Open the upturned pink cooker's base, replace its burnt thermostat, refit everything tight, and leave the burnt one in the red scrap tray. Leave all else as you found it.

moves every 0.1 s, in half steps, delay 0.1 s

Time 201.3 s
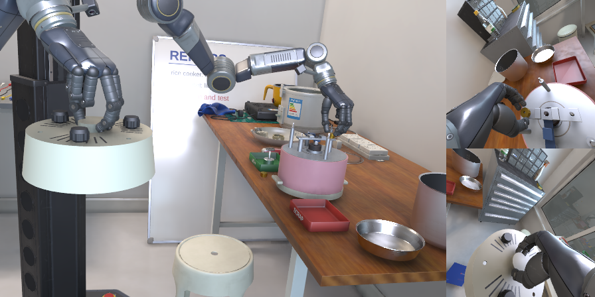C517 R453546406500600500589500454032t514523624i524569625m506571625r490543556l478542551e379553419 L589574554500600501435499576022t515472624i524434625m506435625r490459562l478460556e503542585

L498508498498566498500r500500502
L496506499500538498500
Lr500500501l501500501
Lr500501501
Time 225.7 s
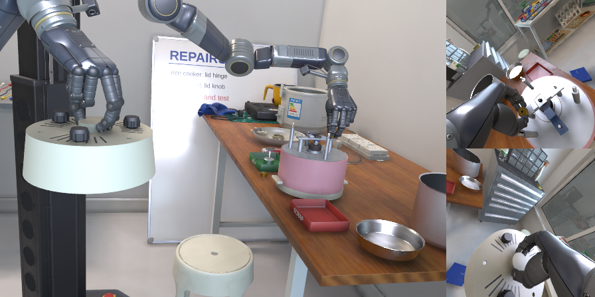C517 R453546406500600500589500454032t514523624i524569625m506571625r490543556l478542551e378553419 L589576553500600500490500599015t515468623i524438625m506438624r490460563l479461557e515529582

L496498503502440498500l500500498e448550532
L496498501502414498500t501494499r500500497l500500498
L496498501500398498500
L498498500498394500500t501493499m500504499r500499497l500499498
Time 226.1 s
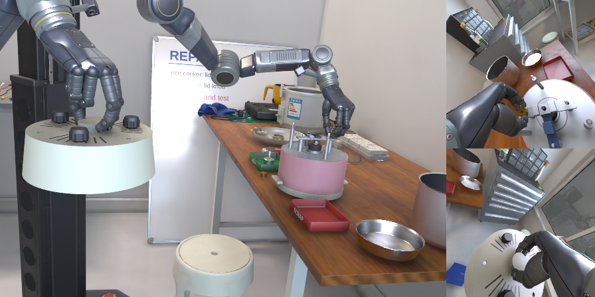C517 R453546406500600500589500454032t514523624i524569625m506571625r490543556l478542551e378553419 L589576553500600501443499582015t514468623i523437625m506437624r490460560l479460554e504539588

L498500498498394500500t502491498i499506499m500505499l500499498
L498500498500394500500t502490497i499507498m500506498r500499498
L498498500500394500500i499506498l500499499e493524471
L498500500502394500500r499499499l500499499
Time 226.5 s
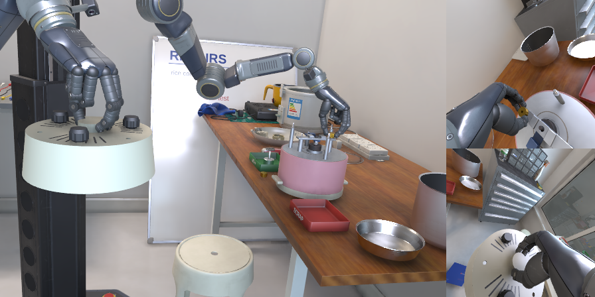C517 R453546406500600500589500454032t514523624i524569625m506571625r490543556l478542551e379553419 L588576553500600500401500517015t514467624i524438625m506438625r490459557l478459552e494550585

L498500500502398500500
L498498500500414500500r500499499
L498498500500438500500e532486471
L498498500502468500500t501491497m500505498r500499499
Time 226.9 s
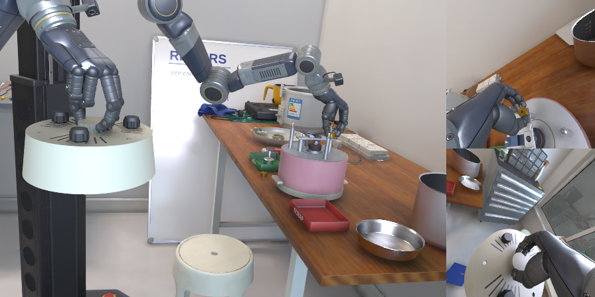C517 R453546406500600500589500455032t514523624i524569625m506571625r490543556l478542551e379553419 L589576553500600500413500450015t515467624i524437625m506438625r490458556l478458551e499551576

Lt501494498i499504499m500503499
L498498502
hold
Lt501496499i500503499m500502499
L498498502500504500500t500499500i500501500m500501500
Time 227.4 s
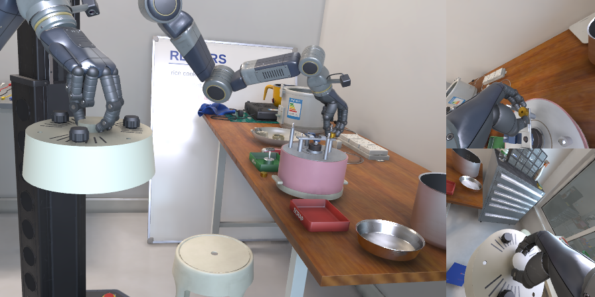C517 R453546406500600500589500454032t514523624i524569625m506571625r490543556l478542551e378553419 L589576553500600500418500443015t514468624i523437625m506438625r490457556l478458551e501550575

L498498502500512500500t500501500i500499500m500499500
L498496502500528500500i500498500
L498494502500548500500m500499500
L498490500498578500500
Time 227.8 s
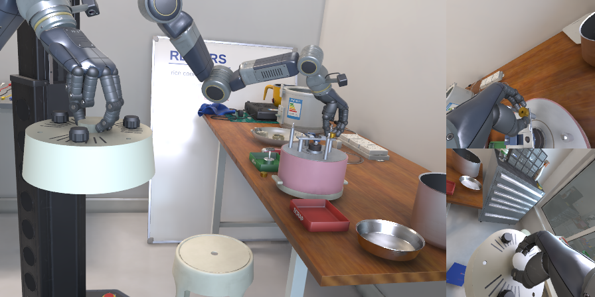C517 R453546406500600500589500454032t514523624i524569625m506571625r490543556l478542551e378553419 L589576553500600501412500452018t515470624i524436625m506437625r490457556l478458551e500550576

L498490500498600500500i500501500e477492548
L498492502500606500500i500501500e490480550
L498496502500604500500
L498498502498604500500m500499500r500500501l500500501
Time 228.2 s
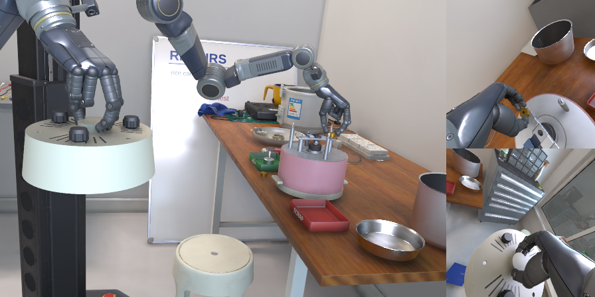C517 R453546406500600500589500454032t514523624i524569625m506571625r490543556l478542551e378553419 L589574553499600501402499518018t515469624i524436625m506436625r490457556l478458551e495549585

L498498500498604500500
L498498500498606500500
L500498500498606500500
L500502500498590500500
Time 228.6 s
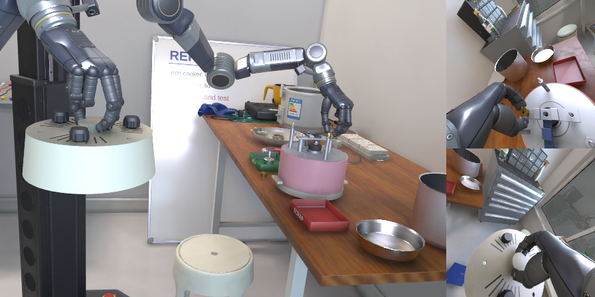C517 R453546406500600500589500454032t514523624i524569625m506571625r490543556l478542551e379553419 L589574553499600501443499582019t515469624i524436625m506435625r490457557l478458552e503540589

L498508498498566498500
L496508499500536498500
L496502501500512500500
L498498500500502500500t500499500
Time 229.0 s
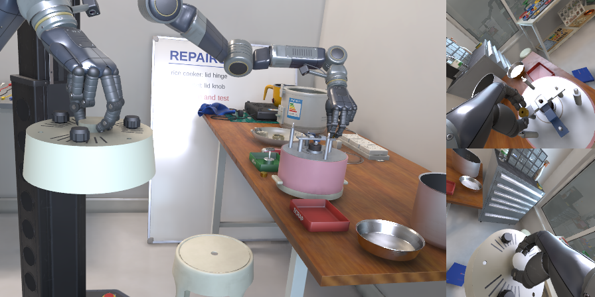C517 R453546406500600500589500455032t514523624i524569625m506571625r490543556l478542551e379553419 L589576553500600500490500599019t514470624i524436625m506435625r490457557l478458552e514529583

L498498500
Lt501501500i500503500m500504500r500502509l501503508
Lt501497500i500501500m500501500
Lt501492498i499503499m500503499r500501504l501501504
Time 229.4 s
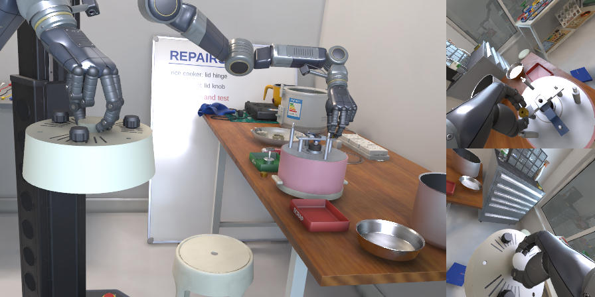C517 R453546406500600500589500454032t514523624i524569625m506571625r490543556l478542551e379553419 L589576553500600500491500600019t514471624i524437625m506436625r490458559l478459554e514529583

Lt501488497i499504499m500503498r500500497l501499497
L496500501500496500500i499504499r500500497l501500497
L496500501500478500500t501489497i499506498m500504498r500500497l501500498
L496500503502452500500t502489497m500504499r500500497l500500498e460538529
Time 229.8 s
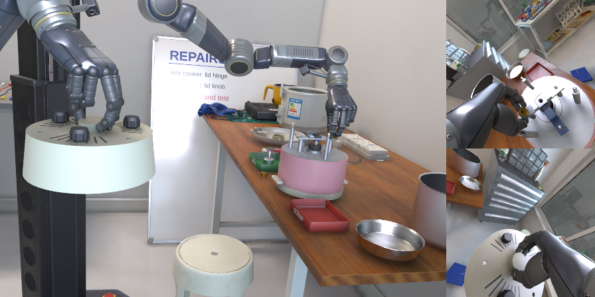C517 R453546406500600500589500454032t514523624i524569625m506571625r490543556l478542551e379553419 L589576553500600500489500599016t514469624i523438625m506438624r490459562l479460556e514529583

L496500501502424500500t502488497i499506498m500505499
L496500501500402498500r500499497l500500498
L496500501500394498500l500499498
L496500499500394500500r500499498l500499498
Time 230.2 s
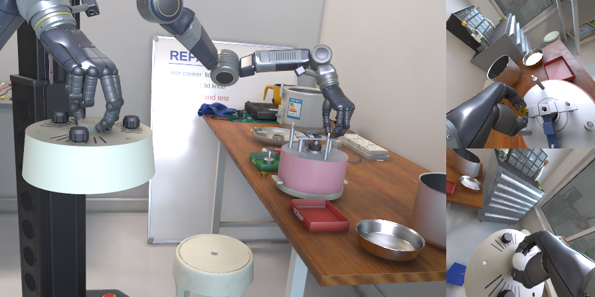C517 R453546406500600500589500454032t514523624i524569625m506571625r490543556l478542551e379553419 L589576553500600501441499581015t514468624i523438625m506438625r490459559l479460554e502540589

L498500498500396500500
L498500498500396498500e486528474
L498500498500394500500r499499499l500499499
L498498498500392500500
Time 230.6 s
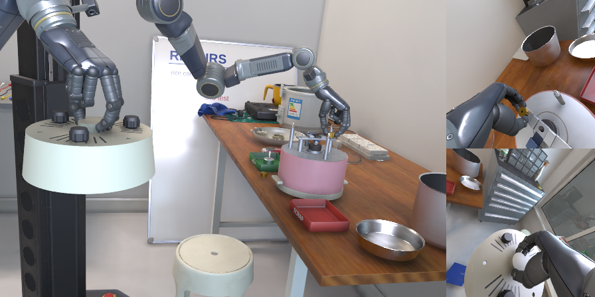C517 R453546406500600500589500454032t514523624i524569625m506571625r490543556l478542551e379553419 L588576553500600500401500515015t514468624i523437625m506438625r490458557l478459552e494550585

L500496500502406500500
L500494500502428500500e539486466
L498494500502458500500
L498496500502484500500
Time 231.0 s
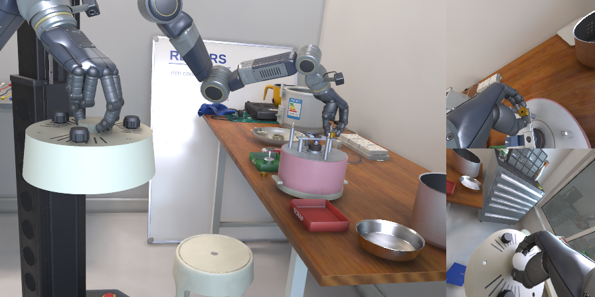C517 R453546406500600500589500455032t514523624i524569625m506571625r490543556l478542551e379553419 L589575553501600500414500449015t514468624i523438625m506438625r490458556l478458551e500550577

hold
L498500500500500502500
L498500500
hold
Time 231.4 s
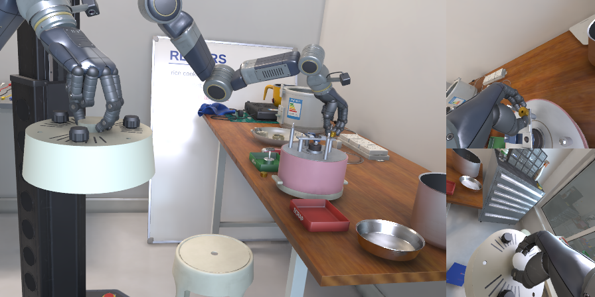C517 R453546406500600500589500454032t514523624i524569625m506571625r490543556l478542551e379553419 L589575553501600500418501443015t514468624i523437625m506438625r490458556l478458551e502549576

L498496500
L498492502
L498480500
L496468503
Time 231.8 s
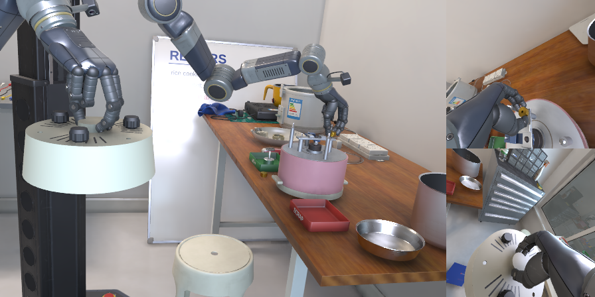C517 R453546406500600500589500454032t514523624i524569625m506571625r490543556l478542551e379553419 L589575553500600500418500443015t514468624i523437625m506438625r490458556l478458551e502549576

L494458515500498500500
L493452533500496500500
L490466564500494500500
L488486591500492500500
